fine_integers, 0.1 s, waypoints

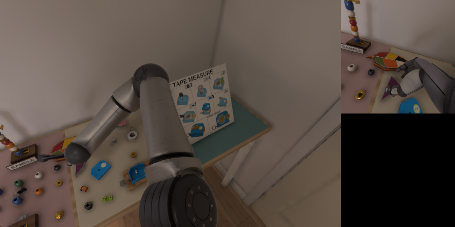R 499 -324 79, 43 24 -87, 38 -92 -6, 30, tips 13 10 104, 13 69 105, 5 36 62, -8 34 55. Base. Head -79 46. Camera 66 -82 654, 14 -68 -72, -98 -20 0
49931,-32352,7909,-28454,-5346,-7265,2976,1292,1003,10443,1284,6860,10530,546,3618,6248,-825,3374,5510,0,0,0,-13706,7976

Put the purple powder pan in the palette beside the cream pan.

49919,-32033,7758,-29537,-1485,-7493,3005,1304,973,10445,1286,6877,10531,546,3619,6259,-825,3429,5452,20,45,6,-13666,7976
